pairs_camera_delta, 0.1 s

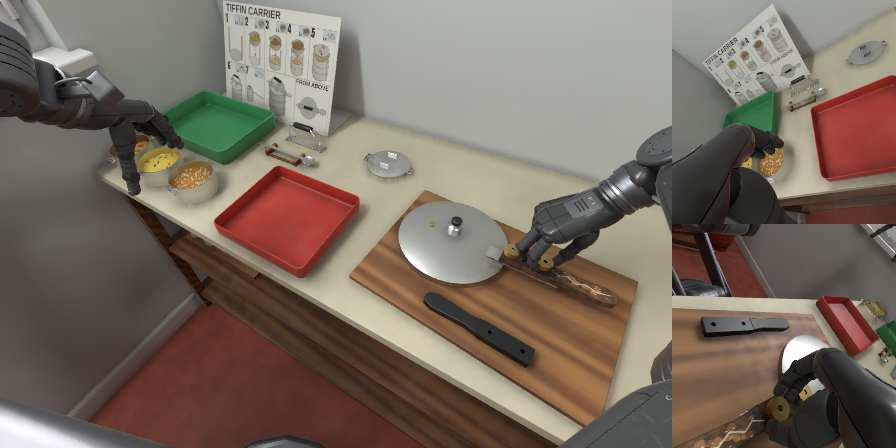R 359 63 575, 7 66 74, -100 6 4, 24, tips 15 26 125, 23 66 125, 6 66 125, -10 43 56, -22 42 51. L -288 -97 537, 6 67 74, -22 74 -64, 96, tips 15 12 123, 21 -106 124, 4 -106 125, -13 -107 122, -28 -104 102. Base. Camera 1368, -7 -66 -75

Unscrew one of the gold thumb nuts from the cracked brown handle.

R: position x=+0 y=-2 z=-3 rotation rx=+1.9 ry=+17.4 rz=+19.5 grip=+10 thumb thumb_x=+0 thumb_y=-6 thumb_z=-1 index index_x=+0 index_y=+5 index_z=+0 middle middle_x=+0 middle_y=+5 middle_z=+0 ring ring_x=+0 ring_y=-1 ring_z=+3 little little_x=+0 little_y=-2 little_z=+3 | L: position x=+0 y=+0 z=+0 rotation rx=+0.0 ry=-0.1 rz=+0.0 | base forward=+0 left=+0 turn_left=+0.0
